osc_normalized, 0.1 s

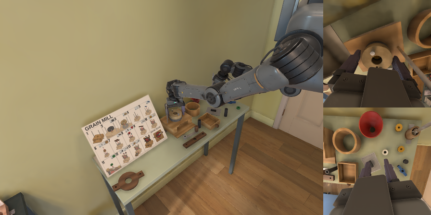R 436 -271 143, 32 -2 -95, -6 -100 0, 40. L 590 16 93, 0 0 -100, -74 -67 0, 94. Base. Camera 52 892 908, 48 -65 -59, -84 -53 -9

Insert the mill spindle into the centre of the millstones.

[0.022, -0.051, 0.025, 0.000, 0.000, -0.014, 0.36, -0.005, 0.005, 0.053, 0.000, 0.000, 0.000, -0.99, 0.000, 0.000, 0.000]
